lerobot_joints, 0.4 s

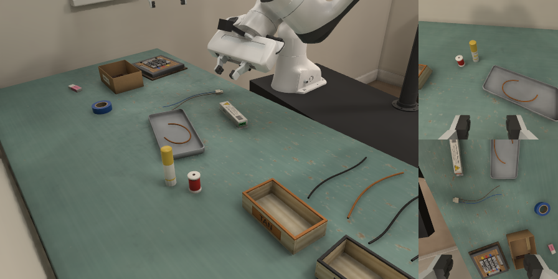R joints -53 -23 46 126 26 71 80, 539 -347 1128, 4 13 -99, 99 -15 2, 80. L joints 33 11 19 123 -77 53 -58, 512 -42 1005, 78 22 -59, 27 -96 0, 40. Camera 908 691 1331, -35 -77 -53, -89 45 -5
{"right_j1.pos": -53.4, "right_j2.pos": -22.9, "right_j3.pos": 46.4, "right_j4.pos": 126.4, "right_j5.pos": 25.6, "right_j6.pos": 70.7, "right_j7.pos": 80.3, "right_grip.pos": 100, "left_j1.pos": 33.4, "left_j2.pos": 10.9, "left_j3.pos": 18.6, "left_j4.pos": 123.3, "left_j5.pos": -77.1, "left_j6.pos": 53.1, "left_j7.pos": -58.5, "left_grip.pos": 51}

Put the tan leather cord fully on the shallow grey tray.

{"done": true}
